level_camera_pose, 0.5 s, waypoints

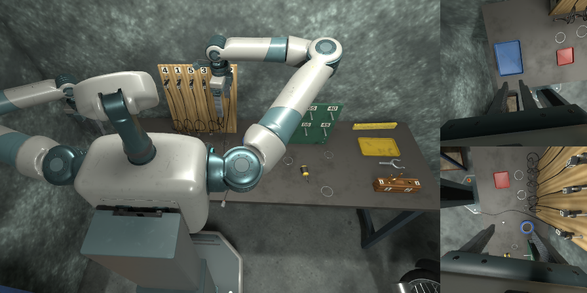R -18 735 777, 5 100 0, 26 -2 96, 104. L -576 823 721, 0 100 0, 100 0 -6, 30. Base. Camera 1131, -4 80 60, 100 5 0
R495684444505600500526498596104 L356706430500600500600500494030 B500500500

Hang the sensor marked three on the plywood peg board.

R528689424501600500545500589128 L356706430500600500600500494029
